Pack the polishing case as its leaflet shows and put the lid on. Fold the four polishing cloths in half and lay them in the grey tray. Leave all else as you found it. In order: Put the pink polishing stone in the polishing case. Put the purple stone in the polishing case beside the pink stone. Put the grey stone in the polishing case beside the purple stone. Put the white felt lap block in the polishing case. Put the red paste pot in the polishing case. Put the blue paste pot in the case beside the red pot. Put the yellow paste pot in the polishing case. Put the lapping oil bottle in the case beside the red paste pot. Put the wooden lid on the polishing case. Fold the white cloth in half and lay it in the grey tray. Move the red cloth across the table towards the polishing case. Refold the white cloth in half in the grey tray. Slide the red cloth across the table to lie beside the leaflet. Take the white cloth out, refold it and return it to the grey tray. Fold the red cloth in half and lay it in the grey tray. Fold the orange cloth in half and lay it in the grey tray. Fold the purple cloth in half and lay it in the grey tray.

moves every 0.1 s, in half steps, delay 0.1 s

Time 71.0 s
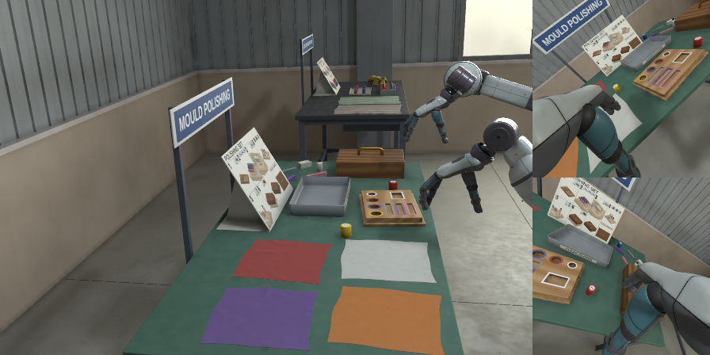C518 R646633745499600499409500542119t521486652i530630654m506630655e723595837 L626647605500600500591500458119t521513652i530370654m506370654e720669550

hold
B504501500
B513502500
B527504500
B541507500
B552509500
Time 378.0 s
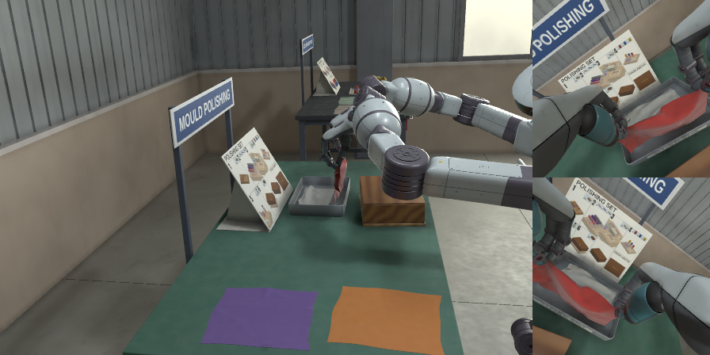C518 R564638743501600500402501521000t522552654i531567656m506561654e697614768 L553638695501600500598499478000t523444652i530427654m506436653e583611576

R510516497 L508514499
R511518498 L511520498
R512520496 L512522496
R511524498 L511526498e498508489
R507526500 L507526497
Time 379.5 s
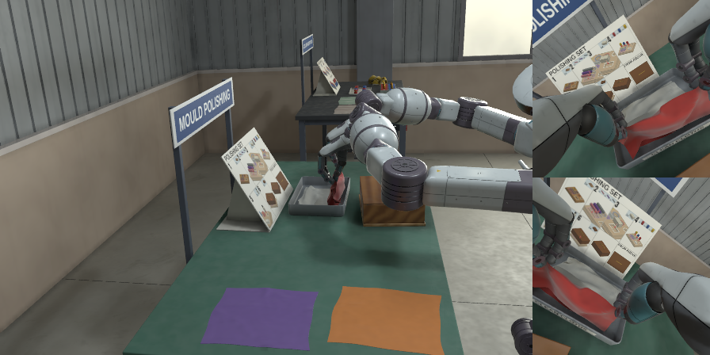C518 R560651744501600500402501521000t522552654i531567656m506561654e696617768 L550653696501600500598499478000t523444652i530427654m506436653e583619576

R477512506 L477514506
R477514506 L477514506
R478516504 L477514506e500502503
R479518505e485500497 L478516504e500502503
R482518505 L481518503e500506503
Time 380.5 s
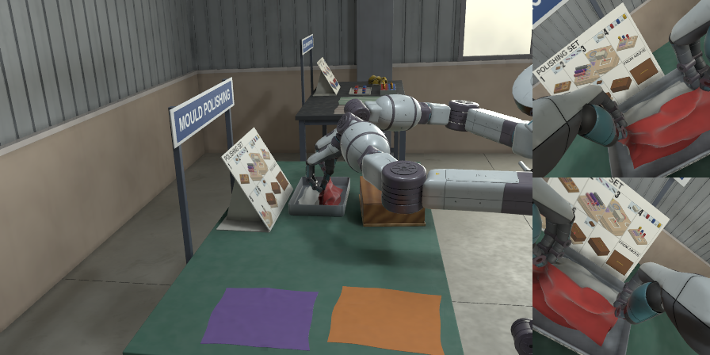C518 R550660746501600500402501521000t522552654i531567656m506561654e687618766 L539661698501600500598499478000t523444652i530427654m506436653e583622579

R490510500 L490512500
R493506500 L493508500
R496504499
hold
hold
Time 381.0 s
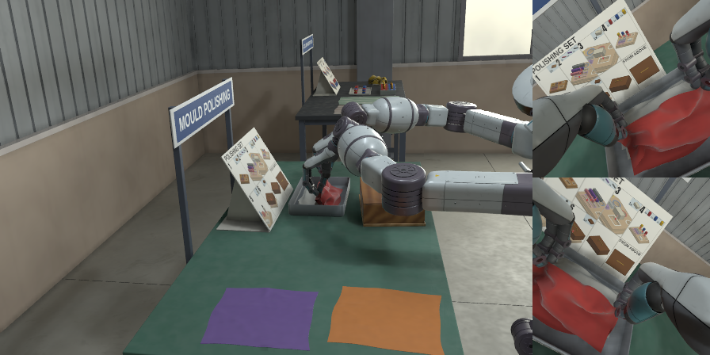C518 R547662747501600500402501521000t522552654i531567656m506561654e685619765 L536664698501600500598499478000t523444652i530427654m506436653e584624579

hold
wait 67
R500496500 L500494500
R499490502 L498490499
R499482502 L498482499
R500476500 L500478500
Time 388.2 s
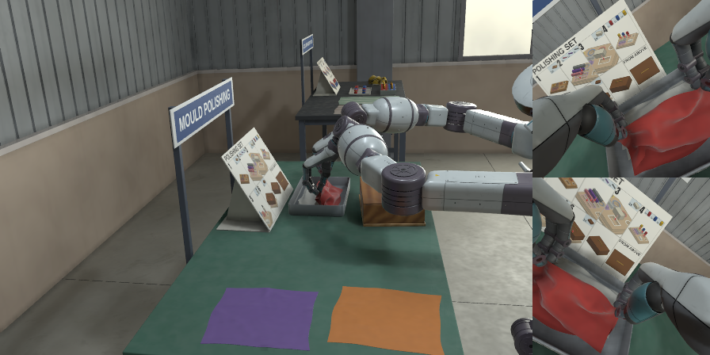C518 R547662747501600500402501521000t522552654i531567656m506561654e685619765 L536663698501600500598499478000t523444652i530427654m506436653e584623579

R500470500 L500470500
R499466502 L500464500
R499460502 L498458499e501472498
R499454502 L498454499
R499450502e497480498 L498450499
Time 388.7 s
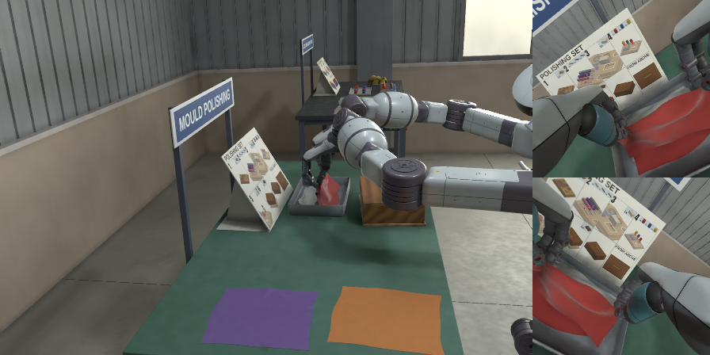C518 R547654747501600500402501521000t522552654i531567656m506561654e684617765 L536655698501600500598499478000t523444652i530427654m506436653e584619580

R498452503e495478497 L497450500
R490454503 L489452502
R479458505 L478456504
R468468507 L468470507
R459478510 L460478509
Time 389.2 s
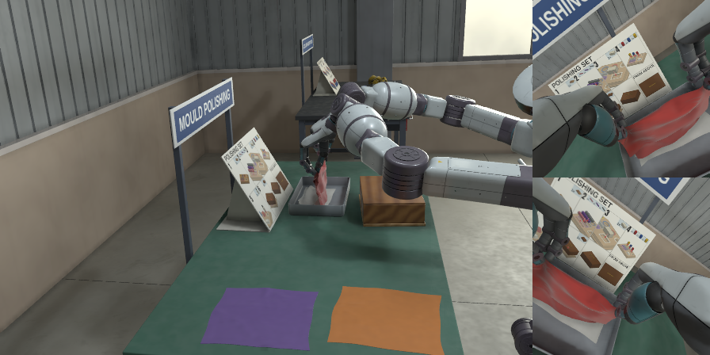C518 R545642748501600500402500521000t522552654i531567656m506561654e681613763 L534643698501600500598499478000t523444652i530427654m506436653e585612582

R454486510 L454486510e510476521
R454490510 L453488511e512460521
R454488510 L453490511e514456522
R456490511 L454490510e514462525
R459500510 L460500509e512482521
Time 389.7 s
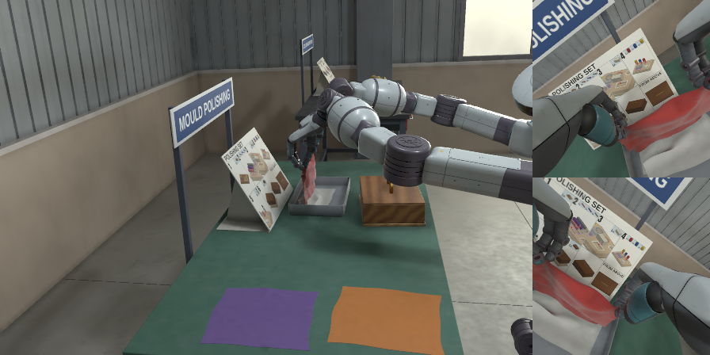C518 R535638750501600500402501521000t522552654i531567656m506561654e671611759 L523639701502600500598498478000t523444652i530427654m506436653e588605588

R464510509 L464508506
R474518506 L474518506
R483520503 L484520506
R492516501 L493518503
R497510500 L497514500
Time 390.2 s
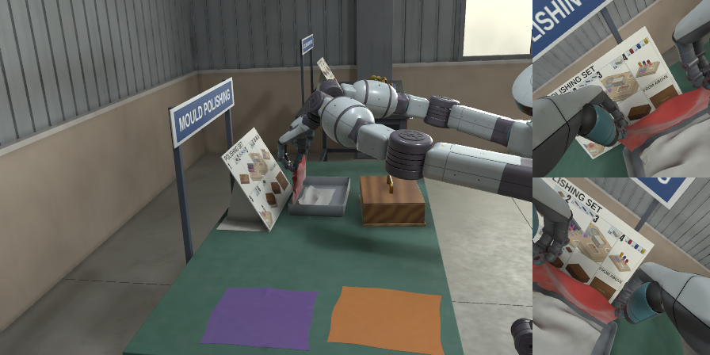C518 R527641752501600500402501521000t522552654i531567656m506561654e664611755 L515641703502600500598499478000t523444652i530427654m506436653e590604593

hold
R500502500
hold
hold
R503504500 L501504498
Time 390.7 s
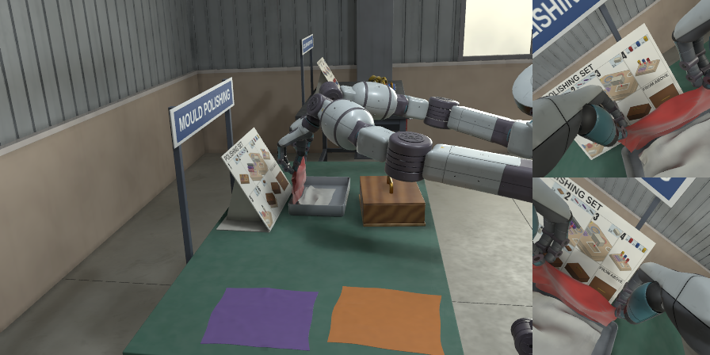C518 R526642752501600500402500522000t522552654i531567656m506561654e663612755 L515643703501600500598499478000t523444652i530427654m506436653e590605593

R506510499 L504510498
R508516499 L507516497
R508518499e513500506 L508518499
R512518496 L514520498
R518518495 L517520497
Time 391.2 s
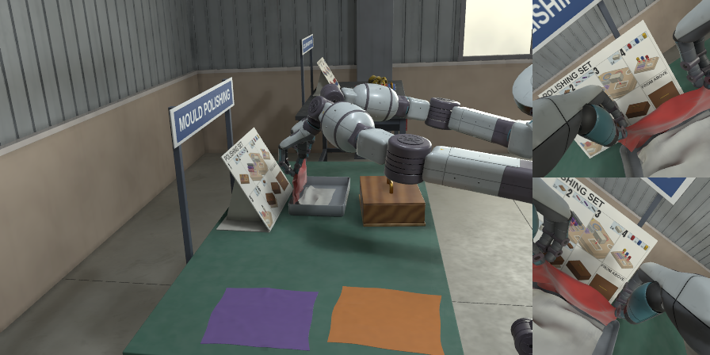C518 R528645752501600501402501521000t522552654i531567656m506561654e665613756 L516646702501600500598499478000t523444652i530427654m506436653e589607592

R523520494 L522520496
R524516497 L523516494
R523514494 L523514494
R525514493 L523514494
R525514496498500499500 L523514494
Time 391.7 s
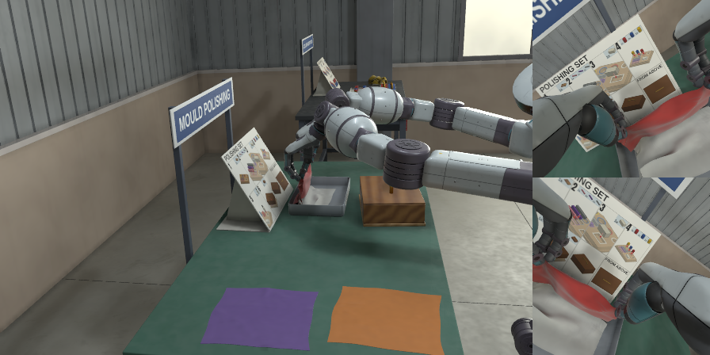C518 R533649751500600501402500522000t522552654i531567656m506561654e671614759 L521650701501600500598499478000t523444652i530427654m506436653e587609587

R525514496 L523514494e495498479
R523516494 L523516494e494498484
R523516494e525500510 L525516496
R521516495e523500509 L523516494
R521516495 L521516495
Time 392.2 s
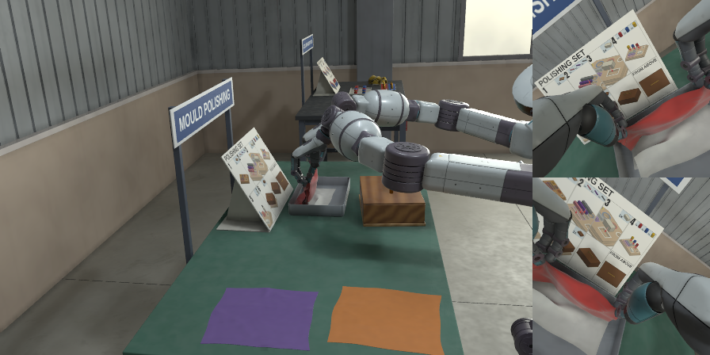C518 R539653749501600500402501522000t522552654i531567656m506561654e677616762 L527654700501600500598499478000t523444652i530427654m506436653e585610583

R521524495 L521520495
R519522497 L519522497
R519522497 L519522497
R519520497 L519520497
R515518496 L517518497
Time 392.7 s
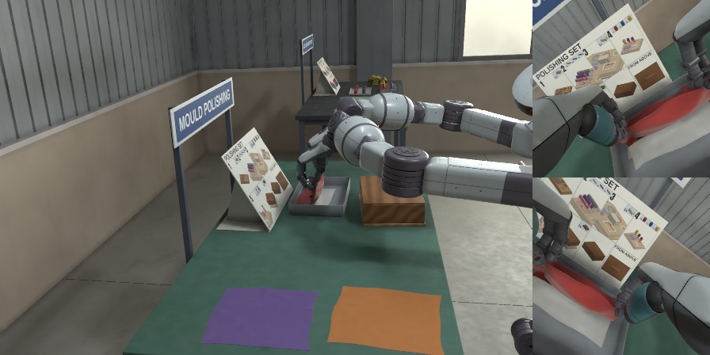C518 R544658748501600500402501521000t522552654i531567656m506561654e682618764 L532659699501600500598499478000t523444652i530427654m506436653e584612580

R512516496 L514516498
R508514499 L510512497
R508510499 L507508497
hold
hold
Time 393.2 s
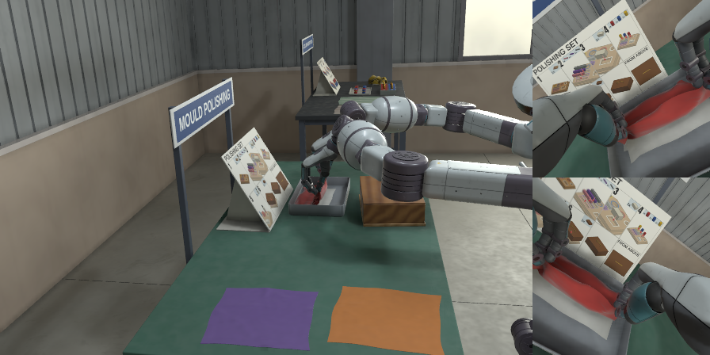C518 R547661747501600500402501522000t522552654i531567656m506561654e685619765 L535662698501600500598499478000t523444652i530427654m506436653e584614578

hold
hold
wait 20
R496498502 L497498500
R493494503 L492496501
R489490502 L486492502
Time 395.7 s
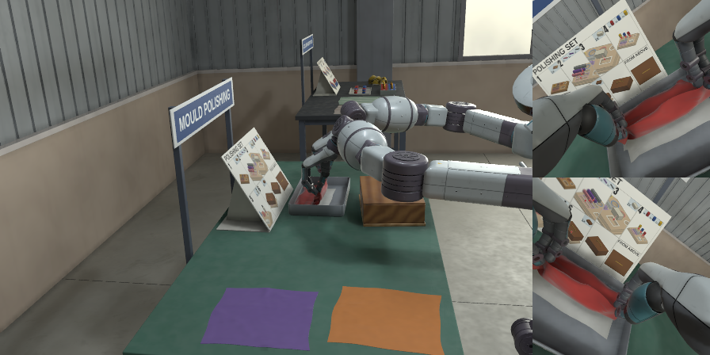C518 R547661748501600500402501522000t522552654i531567656m506561654e685619765 L535662698501600500598499478000t523444652i530427654m506436653e584614578

R484486501 L482490505
R479482505 L477488506
R475480507 L474486506
R474478506 L471486507
R472478505e475488490 L471484507
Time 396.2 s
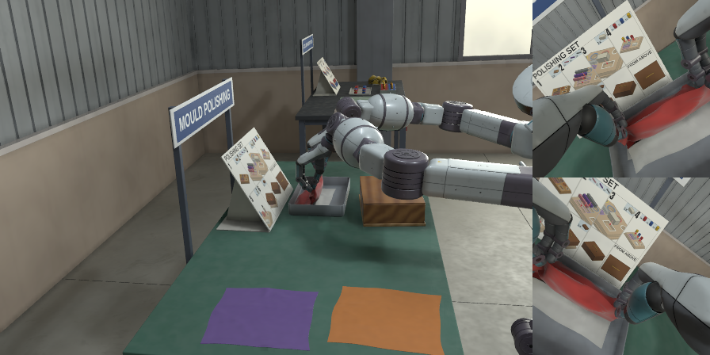C518 R542657749501600500402501521000t522552654i531567656m506561654e680618763 L530659699501600500598499478000t523444652i530427654m506436653e584613581

R472476505502500501500e474484489 L471486507e506490516
R472476505 L469484505e507486515
R474476506 L468482507
R474480506 L471486507
R473478508 L471486507
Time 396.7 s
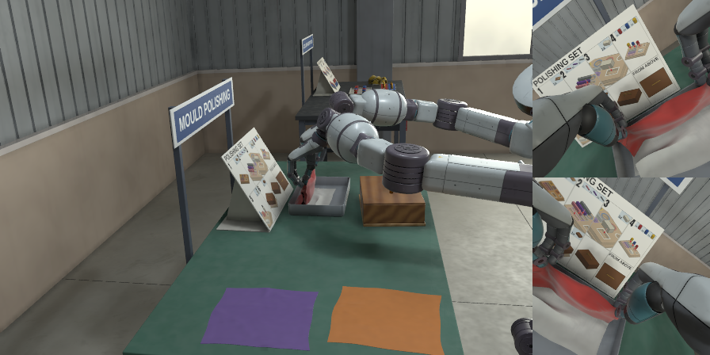C518 R535651750501600500402501521000t522552654i531567656m506561654e674615761 L522655701501600500598499478000t523444652i530427654m506436653e586611585

R474478506 L471486507
R476482503 L475490507
R481490503 L479496505
R485498504 L485502504
R490504503 L489506502
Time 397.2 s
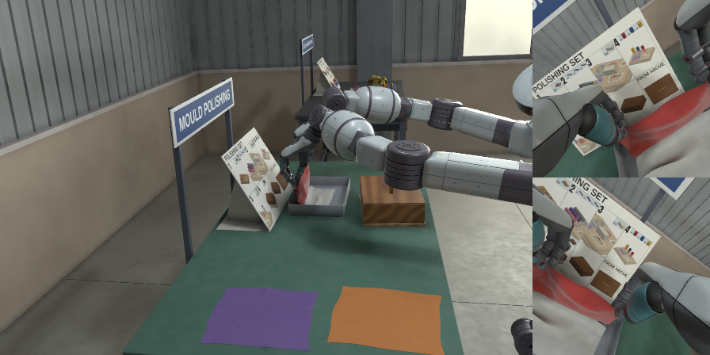C518 R529647751501600500402501521000t522552654i531567656m506561654e668614758 L516653702501600500598499478000t523444652i530427654m506436653e588611591

hold
R499502502
R500500500
L500500500
hold
L500502500
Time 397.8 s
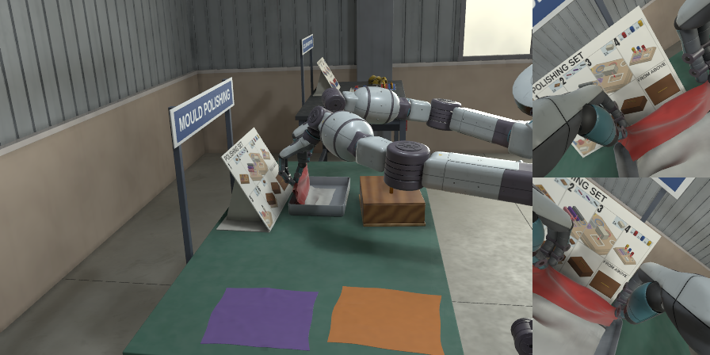C518 R528648752501600500402500522000t522552654i531567656m506561654e666614757 L515654703501600500598499478000t523444652i530427654m506436653e588611591

R503502500 L503502500
R508504499 L507504497
R514508498 L511506498
R517510497 L514508498
R518514495 L515508496
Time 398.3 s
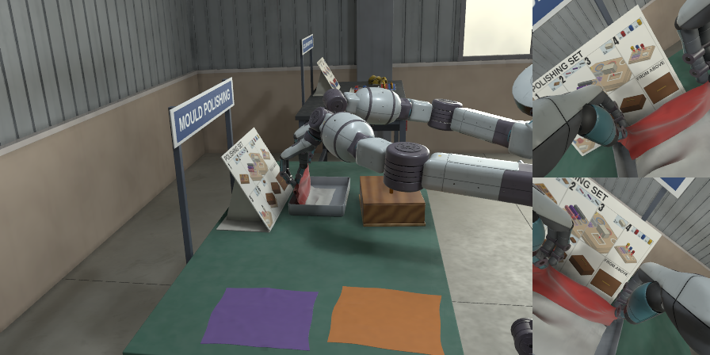C518 R530649751500600500402500522000t522552654i531567656m506561654e668615758 L517655702501600500598499478000t523444652i530427654m506436653e588612590

R518514495 L518510495
R519516494 L518512495
R519518497 L519512497e496498485
R518520495 L517512497
R517518497 L515512496
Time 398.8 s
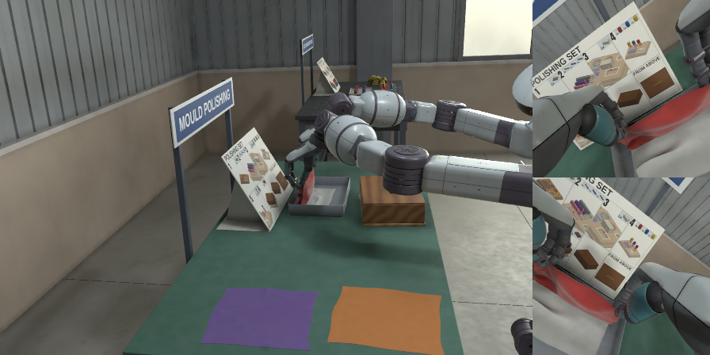C518 R535653750500600501402500522000t522552654i531567656m506561654e673616760 L521658701501600500598499478000t523444652i530427654m506436653e586613587

R518518495 L515516496
R517520497e519498508 L515516496
R518520495e517500507 L516514499
R517518497 L514514498
R517516497 L514512498
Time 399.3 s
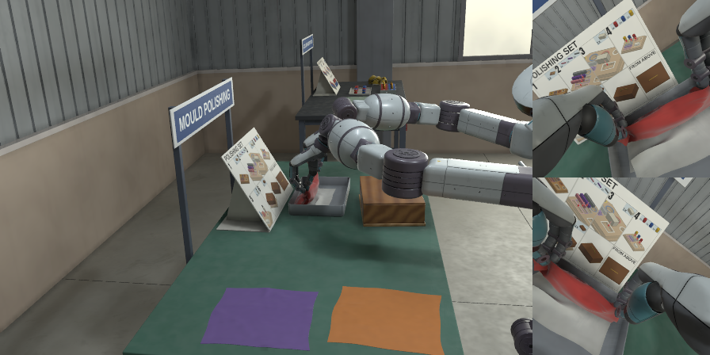C518 R539658749501600500402500522000t522552654i531567656m506561654e677617762 L525661700501600500598499478000t523444652i530427654m506436653e585614584

R518522495 L518518495
R517520497 L515516496
R517520497 L513514495
R517518497 L515514496
R518518495 L515514496
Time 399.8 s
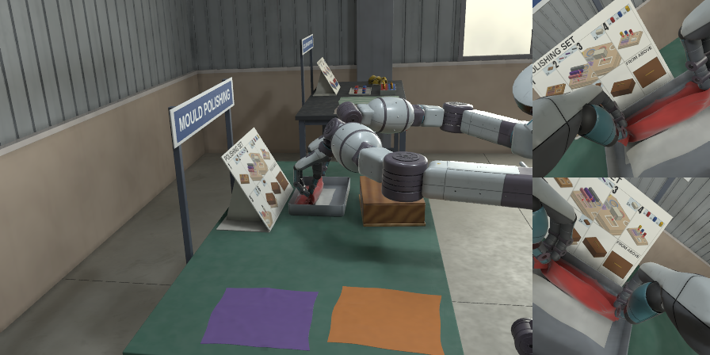C518 R543663748500600500402500522000t522552654i531567656m506561654e681619764 L528665699501600500598499478000t523444652i530427654m506436653e585616582

R518518495 L517516497
R517520497 L514516498
R517520497 L516514499
R517518497 L514514498
R517518497 L515514496
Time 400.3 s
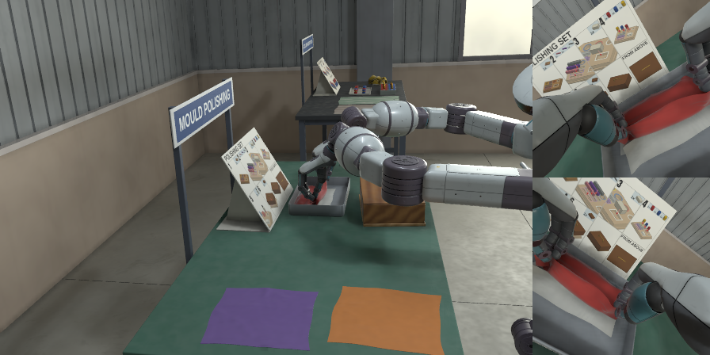C518 R548667747500600500402500522000t522552654i531567656m506561654e686621765 L532669699501600500598499478000t523444652i530427654m506436653e584618580

R518518495 L515514496
R518520495 L515514496
R517518497 L515516496e497500493
R514518498e512498504 L514514498
R511514498 L511510498
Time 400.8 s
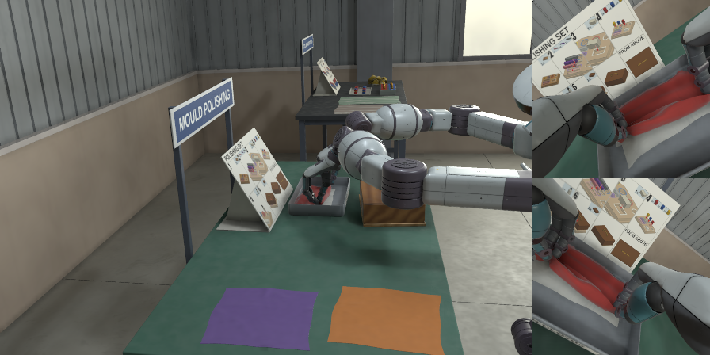C518 R552672746500600500402500521000t522552654i531567656m506561654e690623766 L536672698501600500598499478000t523444652i530427654m506436653e583619578

R508508499 L508506499
R507508497 L506506499
hold
hold
hold
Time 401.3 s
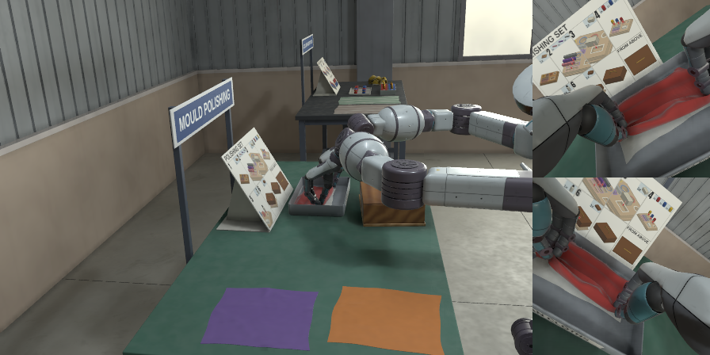C518 R553674746500600500402500521000t522552654i531567656m506561654e692622767 L538674698501600500598499478000t523444652i530427654m506436653e583619577

R500496500 L500496500
R497490500 L497492500
R494484501 L494484501
R492482501 L493480503
R489476502 L492472501
R485470504 L489468502
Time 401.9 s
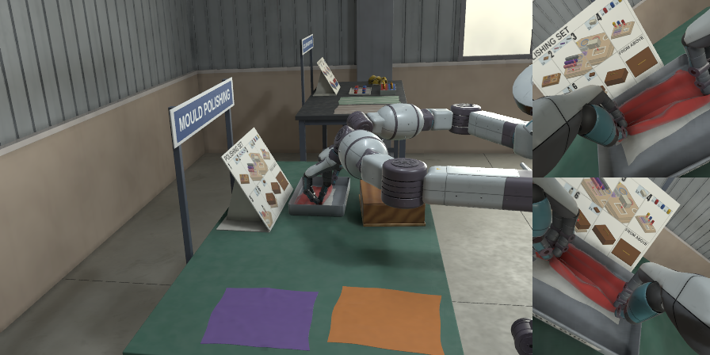C518 R553671746501600500402501521000t522552654i531567656m506561654e691622767 L537671698501600500598499478000t523444652i530427654m506436653e583618578

R483462503 L486460502
R483460503 L486458502
R481454503 L486452502e504470505
R478452507e474482492 L483448503
R477450506e474480492 L481444503
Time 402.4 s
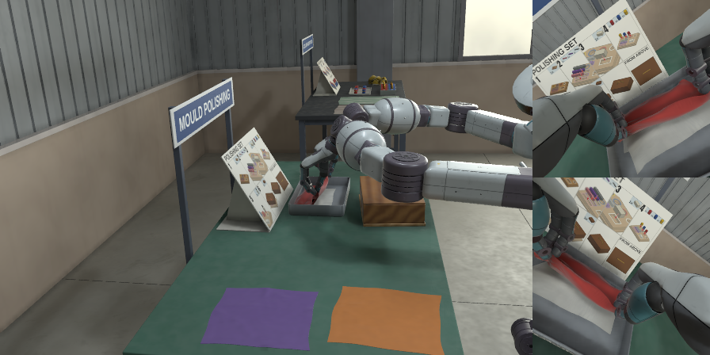C518 R549662747501600500402501521000t522552654i531567656m506561654e687620765 L534662698501600500598499478000t523444652i530427654m506436653e584614579

R478448504e472478491 L479446505
R479454505e477484491 L479450505
R474448506 L475446507
R474454506 L477452506
R469454505 L471452507
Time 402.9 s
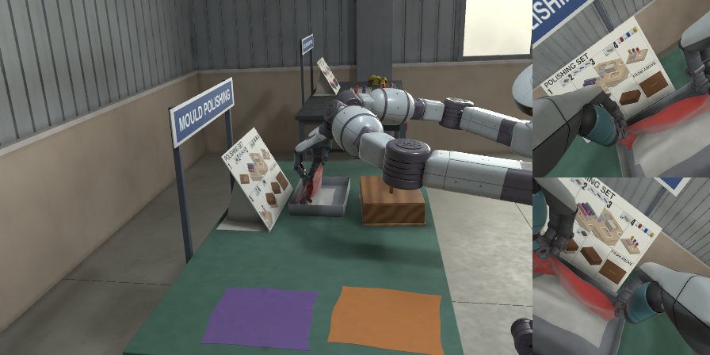C518 R543650748501600500402501521000t522552654i531567656m506561654e680615763 L529648700501600500598499478000t523444652i530427654m506436653e586607583

R467456506 L468454507
R465458508 L465460508
R461462510 L457466509
R457468509 L453476511
R453478511e456480476 L448488512
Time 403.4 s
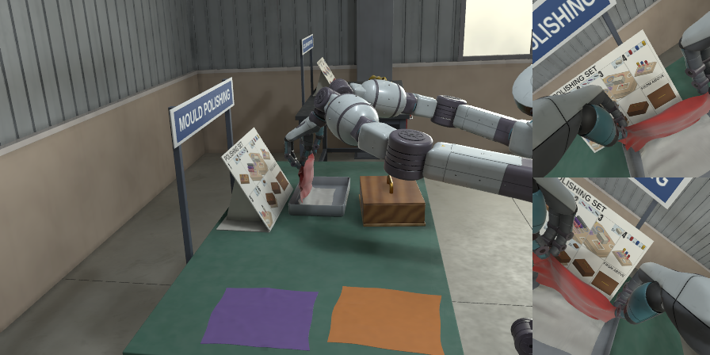C518 R535639750501600500402501521000t522552654i531567656m506561654e671612759 L520637701502600500597498478000t523444652i530427654m506436653e589602590

R449488511 L445498513e523494550
R448496512 L448512512500500503500
R449500511 L453520511
R456516511 L468540507
R463524508 L482542505
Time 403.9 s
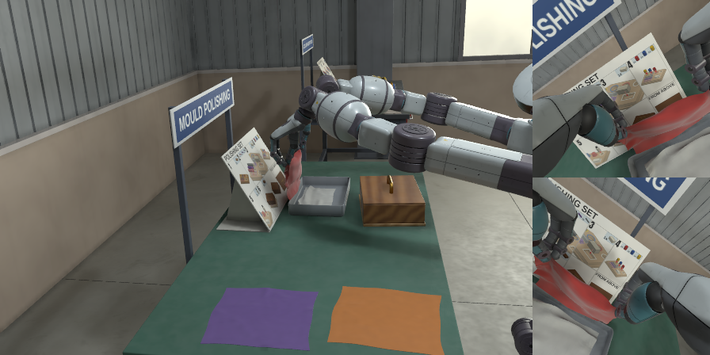C518 R522636753501600500402501521000t522552654i531567656m506561654e659608752 L508637704502600500597498478000t523444652i530427654m506436653e595602602

R477532506 L493544500
R487532501 L498538499
R496528502 L498530499
R499524502 L502524501
R502520501 L502520501
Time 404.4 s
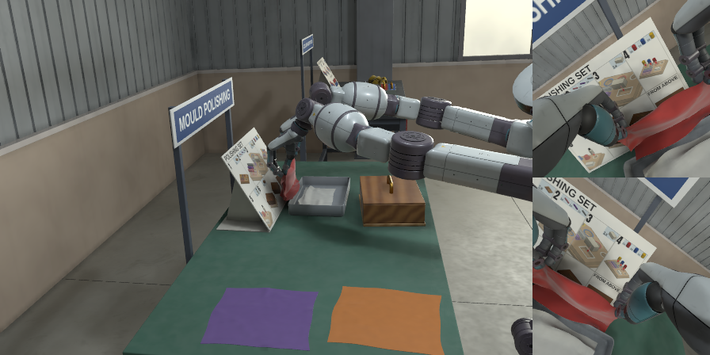C518 R517643754501600500402501521000t522552653i531567656m506561654e654611749 L505647705501600500598499478000t523444652i530427654m506436653e594608603

R502514501 L500514500
R500506500 L498508499
L500502500
hold
hold
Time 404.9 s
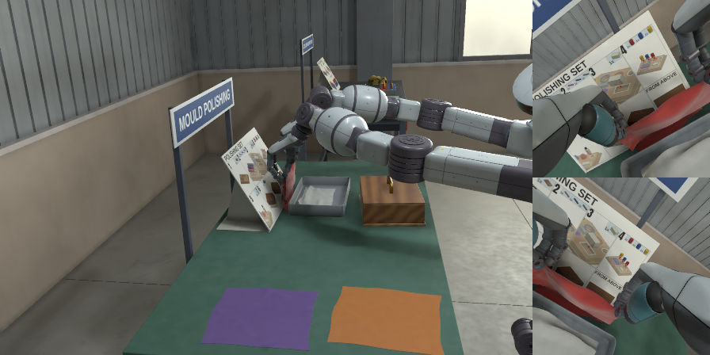C518 R517646754501600500402500522000t522552653i531567656m506561654e655612750 L505650705501600500598499478000t523444652i530427654m506436653e593610602

hold
hold
hold
hold
hold
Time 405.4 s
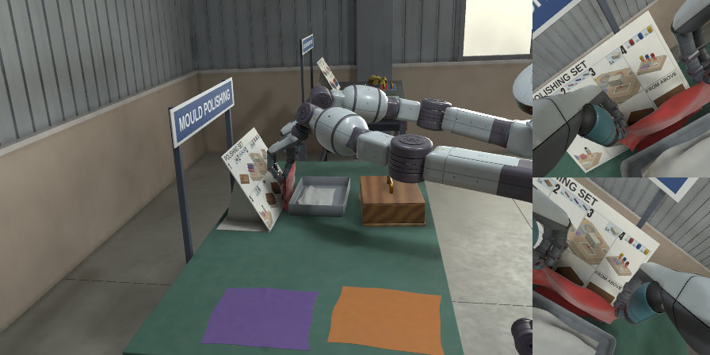C518 R517645754500600500402500522000t522552654i531567656m506561654e655612750 L505650705501600500597499478000t523444652i530427654m506436653e593610602

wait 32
R500494500 L500494500
R501488498 L500486500
R503478500 L502476501
R504472498 L503468500
R507464497 L504460501
R512460496 L506454499
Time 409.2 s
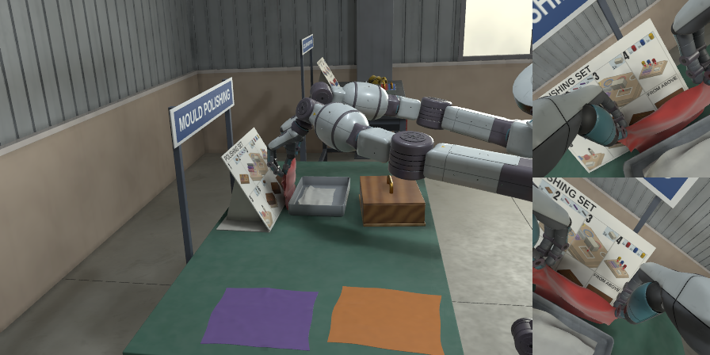C518 R517641754500600500402500522000t522552654i531567656m506561654e655611750 L506645705501600500598499478000t523444652i530427654m506436653e594608603

R526458494 L514448498e502464494
R542462493e534482521 L526446494e494464481
R560476488 L546456490e484472457
R568484487 L565470487
R572496484 L576486482
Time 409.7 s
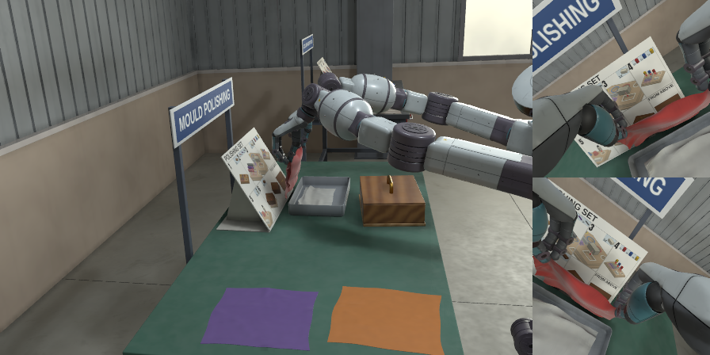C518 R527633752500600501402500522000t522552654i531567656m506561654e661607753 L512633704500600500598500478000t523444652i530427654m506436653e593600599

R574500486 L580496483
R574502486 L579500485e483488447
R574502486 L579500485e489476453
R575500484 L579500485e491478460
R575500484 L580502483e491492464
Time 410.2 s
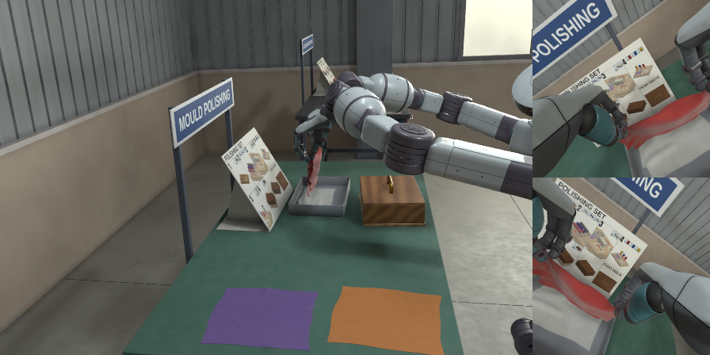C518 R545632748500600501402500522000t522552654i531567656m506561654e678609762 L532632699499600501598501478000t523444652i530427654m506436653e588597584

R575500484 L579502485e493494468
R574502486 L579502485e494496474
R574500486 L579500485e498482474
R574502486 L579502485e500476478
R568506487498500496500 L571506486498500496500e501480484
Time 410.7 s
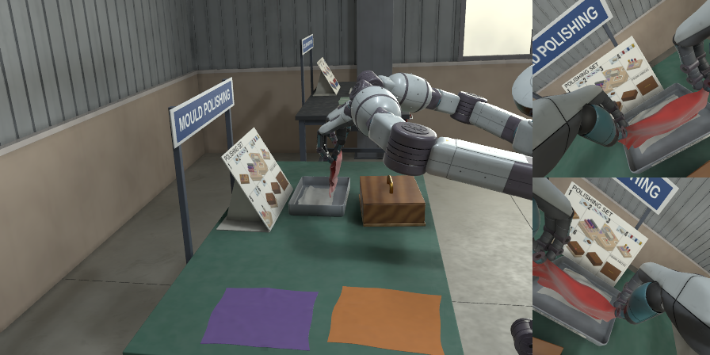C518 R563633745500600501402500522000t522552654i531567656m506561654e694612767 L552633695500600501598501478000t523444652i530427654m506436653e586595575

R560514488 L564516489499500494500e499496492
R543530491497500493500 L547534492499500492500e495514497
R528536495499500492500 L528540495499500492500e494520498
R516540499497500490500 L511544498497500490500e494524501
R506534499497500493500 L504540501e496520502
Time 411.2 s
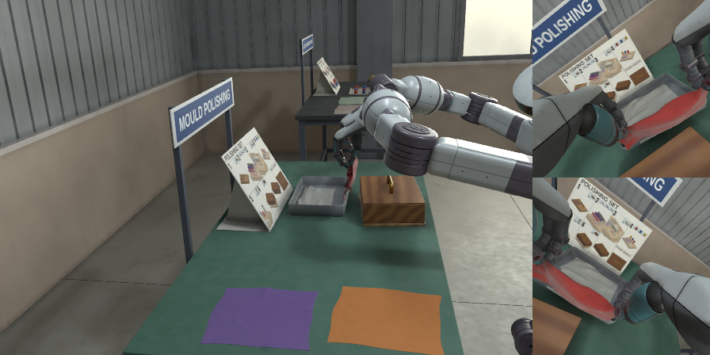C518 R576638742504600500402504522000t522552653i531567656m506561654e705613769 L564639693504600500597496478000t523444652i530427654m506436653e585594572

R502526501499500494500 L502530501499500494500
R502520501499500494500 L502522501499500494500
R500510500 L500510500
hold
hold
